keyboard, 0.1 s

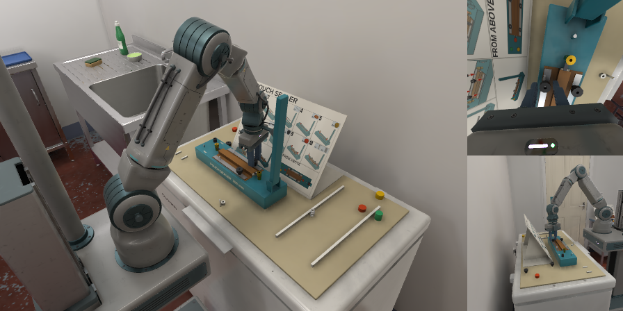R 31 670 904, 0 100 0, -59 0 -81, 31. Base. Camera 764, -4 58 81, 100 6 0

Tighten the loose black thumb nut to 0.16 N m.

> s1 q12
